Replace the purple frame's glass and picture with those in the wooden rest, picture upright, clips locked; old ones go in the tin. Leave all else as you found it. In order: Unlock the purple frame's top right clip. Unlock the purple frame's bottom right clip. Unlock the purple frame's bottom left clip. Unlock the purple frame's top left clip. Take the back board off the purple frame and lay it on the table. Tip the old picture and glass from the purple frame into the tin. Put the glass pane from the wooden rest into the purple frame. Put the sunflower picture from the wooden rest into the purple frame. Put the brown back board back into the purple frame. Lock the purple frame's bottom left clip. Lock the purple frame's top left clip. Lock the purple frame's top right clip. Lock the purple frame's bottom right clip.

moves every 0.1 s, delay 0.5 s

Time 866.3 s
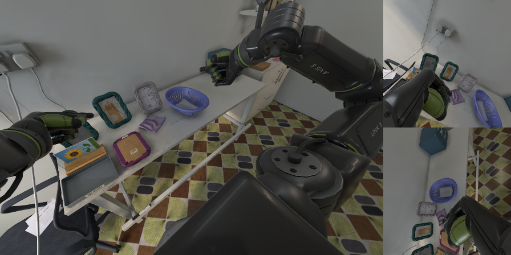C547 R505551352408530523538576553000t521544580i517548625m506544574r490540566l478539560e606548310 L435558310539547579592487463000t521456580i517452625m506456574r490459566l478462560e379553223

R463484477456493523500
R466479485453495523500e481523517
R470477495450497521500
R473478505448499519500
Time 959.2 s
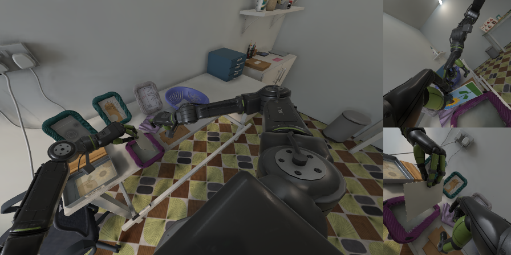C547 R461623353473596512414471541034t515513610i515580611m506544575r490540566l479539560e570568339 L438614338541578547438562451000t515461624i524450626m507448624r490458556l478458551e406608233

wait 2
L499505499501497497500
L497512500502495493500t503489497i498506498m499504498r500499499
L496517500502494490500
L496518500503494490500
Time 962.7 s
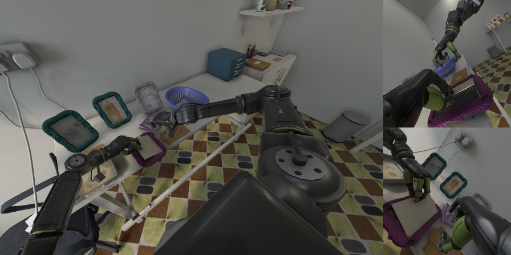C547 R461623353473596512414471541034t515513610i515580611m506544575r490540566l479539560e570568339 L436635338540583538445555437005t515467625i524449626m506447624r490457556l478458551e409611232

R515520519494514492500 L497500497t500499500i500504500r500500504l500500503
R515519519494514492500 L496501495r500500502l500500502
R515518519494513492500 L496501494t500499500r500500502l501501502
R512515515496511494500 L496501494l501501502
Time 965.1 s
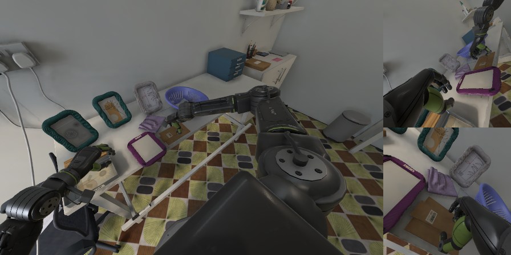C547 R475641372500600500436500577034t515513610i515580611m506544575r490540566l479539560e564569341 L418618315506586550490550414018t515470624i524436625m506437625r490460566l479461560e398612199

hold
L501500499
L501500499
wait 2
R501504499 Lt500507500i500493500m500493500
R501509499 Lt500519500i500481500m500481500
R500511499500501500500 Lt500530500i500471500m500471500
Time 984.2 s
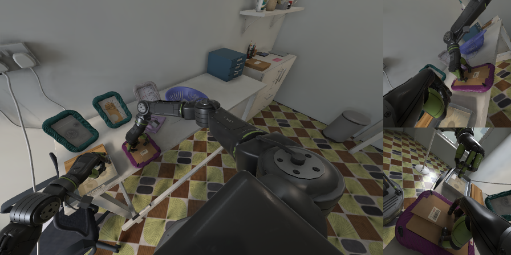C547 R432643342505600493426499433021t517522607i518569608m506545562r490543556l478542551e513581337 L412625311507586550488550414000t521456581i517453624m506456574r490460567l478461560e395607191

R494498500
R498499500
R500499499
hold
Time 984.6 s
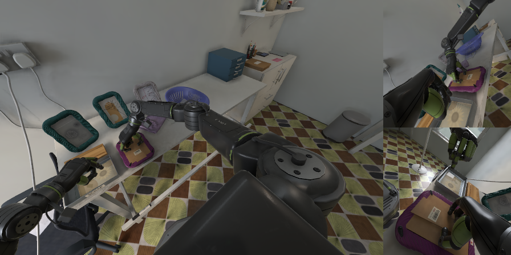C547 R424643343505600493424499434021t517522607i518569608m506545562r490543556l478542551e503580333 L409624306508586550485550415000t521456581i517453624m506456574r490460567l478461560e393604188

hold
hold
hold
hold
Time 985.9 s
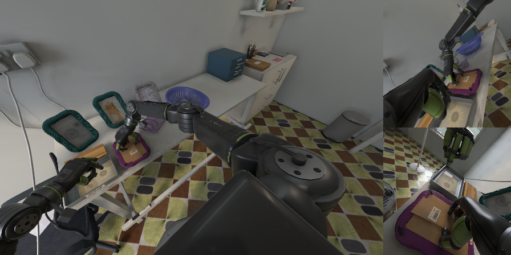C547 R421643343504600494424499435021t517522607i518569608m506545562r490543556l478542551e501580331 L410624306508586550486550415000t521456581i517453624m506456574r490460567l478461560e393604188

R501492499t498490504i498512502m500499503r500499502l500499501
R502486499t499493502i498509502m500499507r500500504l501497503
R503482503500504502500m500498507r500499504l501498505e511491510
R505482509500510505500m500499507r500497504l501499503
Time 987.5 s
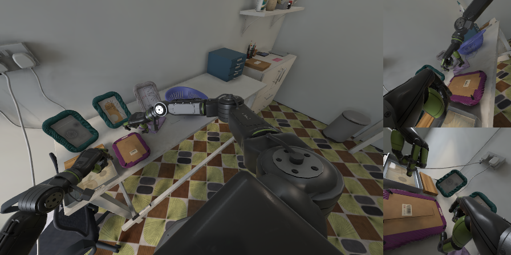C547 R427631362461592506408461504034t516513609i515580610m506544574r490540566l479539559e540578343 L413629321508587549486550414000t521456581i517453624m506456574r490460567l478461560e397610202

R504497509501510506500 L503503513
R503498507500508504500 L503504513
R501498503500504502500
R500499499
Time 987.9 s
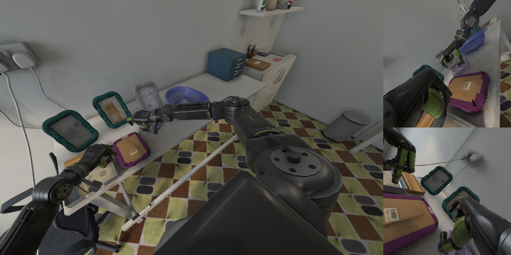C547 R428629366452587512415451519034t516513609i515580610m506544574r490540566l479539559e545585341 L414630326508587549486550415000t521456581i517453624m506456574r490460567l478461560e399611207

hold
hold
hold
hold
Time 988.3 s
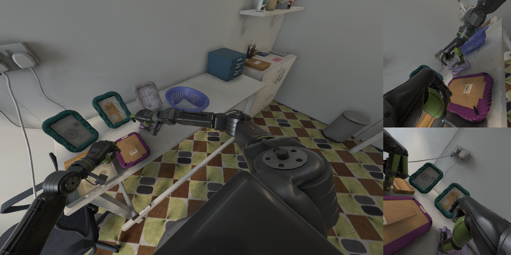C547 R429629369449584517421446528034t516513609i515580610m506544574r490540566l479539559e547594336 L415632331508587549486550415000t521456581i517453624m506456574r490460567l478461560e400612212

L499499499
R499498499
hold
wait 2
Rt501501501i500502501
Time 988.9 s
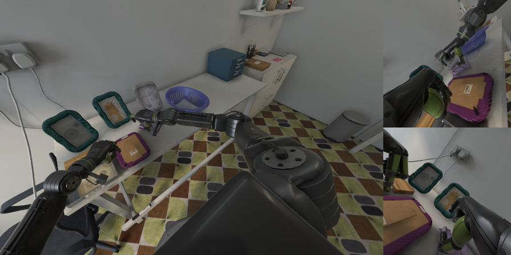C547 R429629369449584517421446528034t516513609i515580610m506544574r490540566l479539559e547595336 L415632331508587549486550415000t521456581i517453624m506456574r490460567l478461560e400612212

Rt521512504i500515504m499500512r500499504l500500501
Rt544533499i502537503m498520541r499504528l500500512
Rt551553485i505549494m497570548r495541552l494515536
Rt533565469i508545483m499603518r490593534l483555541
Rt499562464i509527484m500584490r492598503l478579515
Rt486541474i507511490r498564479l485564492
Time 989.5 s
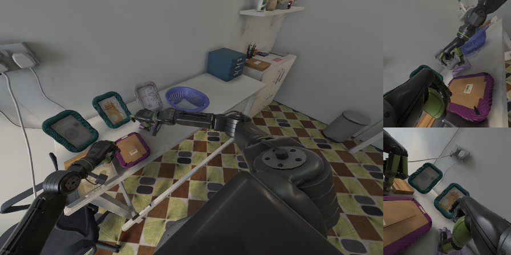C547 R429629369449584517421446528034t517513610i515581611m506544574r490540566l479539559e547595336 L414632331508587549486550415000t521456581i517453624m506456574r490460567l478461560e400612212

Rt491517488i503501499m501509492l496528486
Rt496499503i496483515m500486509r501502498l501509493
Rt495481512i491455527m499442518r502463518l502490507
Rt483467514i492425523m500406491r505416506l509451513
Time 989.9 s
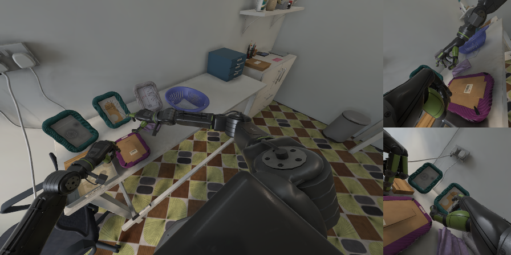C547 R429629369449584517421446528044t574573592i521637603m503627622r482604620l468571604e547595336 L414632331508587549486550415000t521456581i517453624m506456574r490460567l478461560e400612212

Rt471457505i496427509m502417457r507407470l516423488
Rt469461494m505456452r506440446l515438464
Rt478474492m502491475l512471459
Rt490489496i500498500m500498493
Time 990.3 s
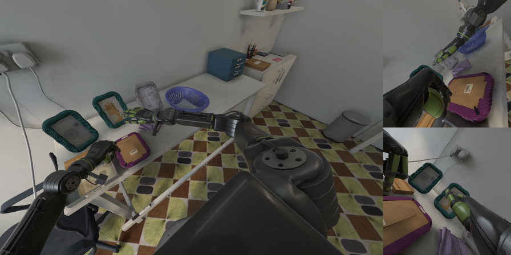C547 R429629369449584517421446528021t561599577i523631610m504638614r482640603l459619590e547595336 L414632331508587549486550415000t521456581i517453624m506456574r490460567l478461560e400612212

Rt497497498i500498500m500499497r500499496l501499493
R499501499t498498499i500498499l500500497 L501501500
R496506499500501500500i500497499m500500498r500500499 L501506502
R492513499i500498500 L502511505500501500500
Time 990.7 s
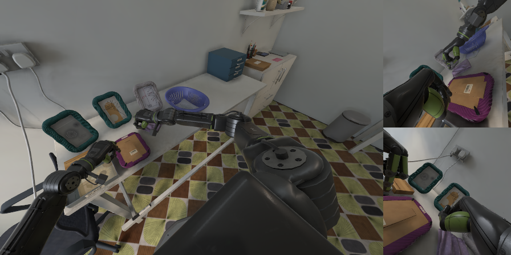C547 R429629369449584517421446528000t530552585i517552626m506544579r490541575l476540574e547595336 L414632331508587549486550415000t521456581i517453624m506456574r490460567l478461560e400612212

R489519499500501500500t499499500i500498499 L502515507500502500500
R490521499i500499500 L502516506
R494516497 L501512503501501500500
R498508496i500502501 L501507500
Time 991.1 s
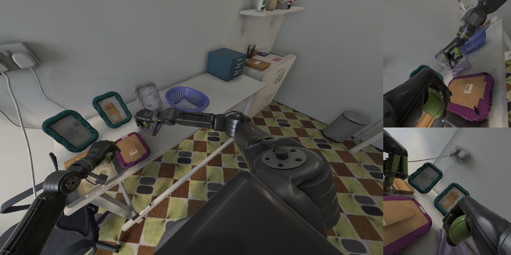C547 R428629369449584518421446528000t523545581i517549625m506543575r490540567l477538560e546596335 L415632332508587549486550415000t521456581i517453624m506456574r490460567l478461560e400612213

R499501495 L500505499
R499499493500501500500 L501505499
R498499493 L501505499
R497500494
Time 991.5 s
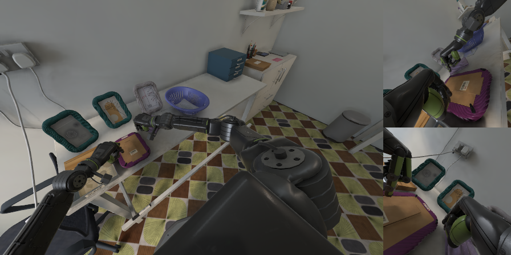C547 R424638369449584518421446529000t521544580i517546624m506544574r490540566l477538560e541600333 L415639334509587549485550415000t521456581i517453624m506456574r490460567l478461560e401612215

R497500495
R498500496
R498499497
R499497497i499500500
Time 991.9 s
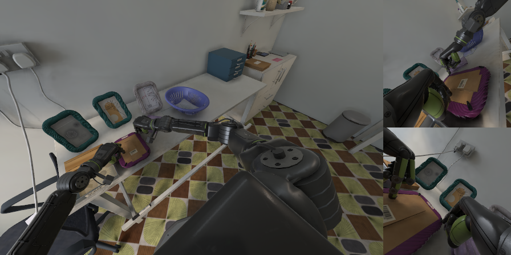C547 R424639367449584519421446530000t521544580i517548625m506544574r490540566l477538560e540603332 L415640335509586550484551416000t521456581i517452624m506456574r490460567l478461560e401612215

R501491497
R508488493
R522492480
R533498469
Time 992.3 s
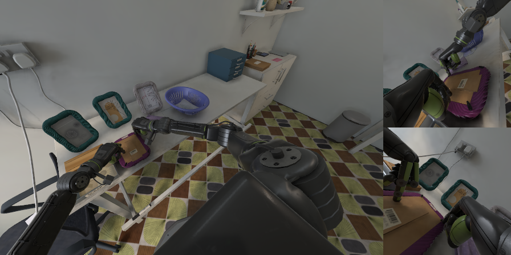C547 R422639366449584519421446530000t521544580i518548625m506544574r490540566l477538560e539604331 L415640335509586550484551416000t521456581i517452624m506456574r490460567l478461560e401612215

R538500464
R538500463
R538501462
R534502466
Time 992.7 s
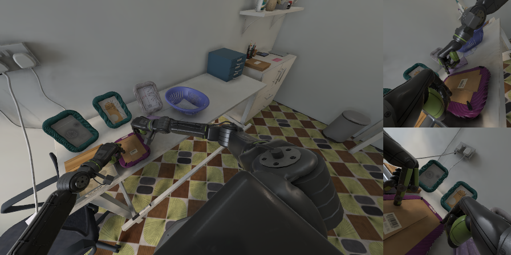C547 R425636363449584519421446530000t521544580i517548625m506544574r490540566l477538560e545606329 L415640335510586551484551416000t521456581i517452624m506456574r490460567l478461560e401612215

R523505477
R511506487
R501506495
R496504499
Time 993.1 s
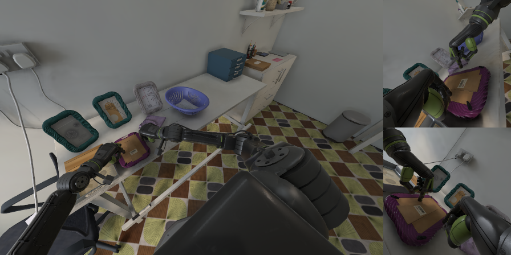C547 R441636347449584519422445530000t521544580i517548625m506544574r490540566l477538560e562611320 L415640335510586550484551416000t521456581i517452624m506456574r490460567l478461560e401612215

R493502500 Li500501500
R493500500
R494499499i500501500
R495499499
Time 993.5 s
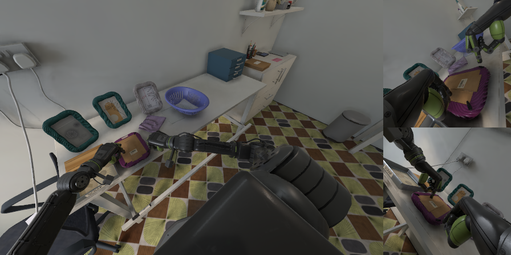C547 R449638339449584518422445530000t521544580i517548625m506544574r490540566l477538560e568613315 L415640335509586550484551416000t521456581i517452625m506456574r490460567l478461560e401612216

R496499498
R496499497 Li500499500
R496499497
R497497498
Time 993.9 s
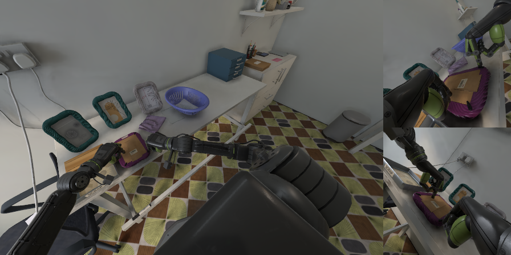C547 R446639339449584518422446530000t521544580i517547624m506544574r490540566l477538560e566614315 L415640335509586550484551416000t521456581i517453624m506456574r490460567l478461560e401612216

R499492501 Li500498501
R499485508
R498479522501500500500i500502501
R496477533
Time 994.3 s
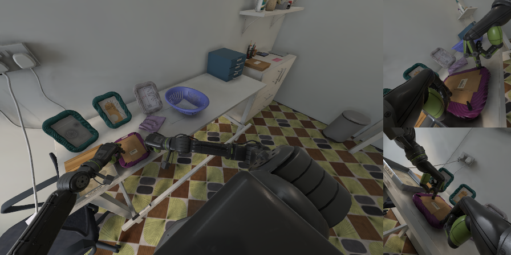C547 R445639338449584518422446530000t521544580i518545624m506544574r490540566l477538560e564615315 L415641335509586550484551416000t521456581i517453624m506456574r490460567l478461560e401612216

R495476538
R496479534e494473525 Li499499500
R497484526
R498490515
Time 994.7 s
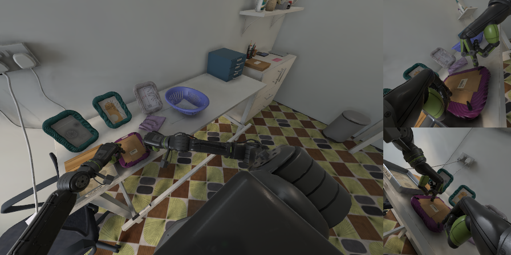C547 R444635341449584518421446530000t521544580i518545624m506544574r490540566l477538560e563612319 L415640335509586550484551416000t521456581i517452625m506456574r490460567l478461560e401612216

R500495506
Li499497501
hold
hold
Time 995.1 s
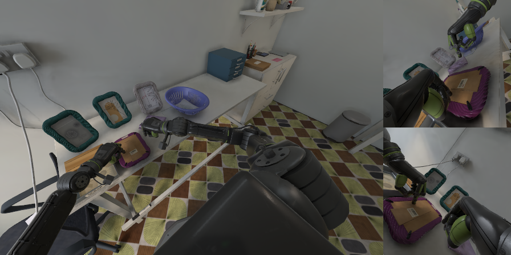C547 R442626356449584519421446529000t521544581i518547624m506544574r490540566l477538560e561601329 L415641335509586550484551416000t521456581i517453624m506456574r490460567l478461560e401612215

hold
hold
R505496498 L500498499
R511492496 L500490497
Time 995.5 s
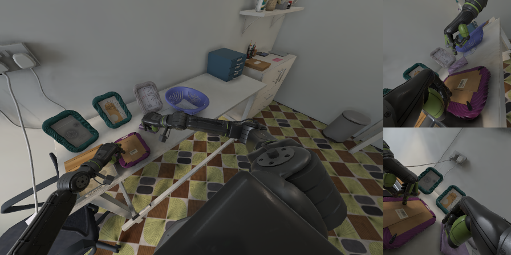C547 R442624359449584519421446529000t521544581i518547624m506544574r490540566l477538560e561600330 L415641335509586550484551416000t521456581i517452624m506456574r490460567l478461560e401612215

R519487494 L499478489
R525482491 L497468478i500501500
R528480490 L496463469
R527480490 L495461465
R527481491 L494460464i500501500
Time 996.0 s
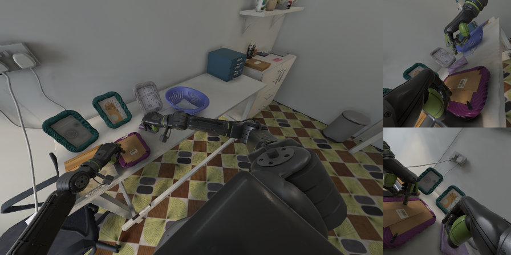C547 R444623358449584519421446529000t521544581i518547624m506544574r490540566l477538560e563599330 L415639334510586549484550415000t521456581i517451625m506456574r490460567l478461560e401612215

R527481492 L494460465
R527482492 L495462466
R526482491 L495464468499501500500
R521485493 L496473476
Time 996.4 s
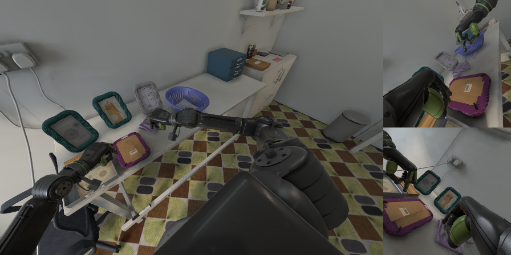C547 R455615354449584519421446529000t521544581i518547624m506544574r490540566l477538560e575593329 L413624323509586550484551415000t521456581i517451625m506456574r490460567l478461560e395609205

R514490495 L498483485
R507495497 L499492493
hold
hold
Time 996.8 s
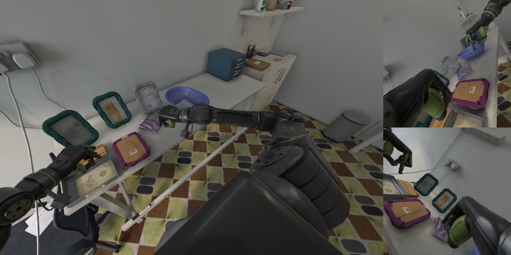C547 R467608351449584519421446530000t521544581i518547624m506544574r490540566l477538560e587582326 L411608308509586549484550415000t521456581i517453624m506456574r490460567l478461560e389600193

hold
Ri499501500
Rt500501508i499509503m500500504r500500501
Rt498492529i499526505m499501520r500498513l501499505
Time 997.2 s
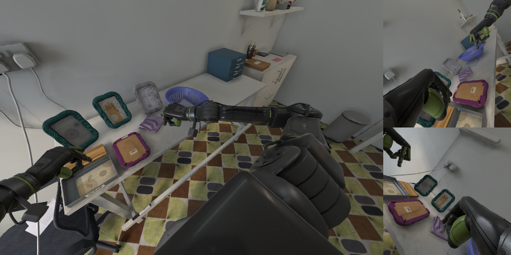C547 R471605350449584519421446530000t521544581i518547624m506544574r490540566l477538560e590577325 L410604305509587549484550415000t521456581i517453624m506456574r490460567l478461560e387597190

Rt495468542i499545503m498529544r499507537l501501526
Rt495449534i503547499m498555545r497544553l497525546
Rt496454515i502529497m499553528r498561541l492559539
Rt498472500i502518496m500533507r499552517l492560517
Rt499489498i503509498m500517500r500530500l498536498
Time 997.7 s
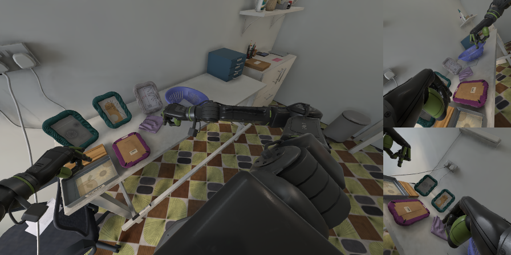C547 R471606350449584519421446530000t521544585i517551625m506543577r490540567l477538560e590577325 L410604305509587549484550415000t521456581i517453624m506456574r490460567l478461560e387597190

Rr500513498l502513494
Rl502507496
Ri500501500
Rr500501500l499506497 Lt500499507i499490503m500500504
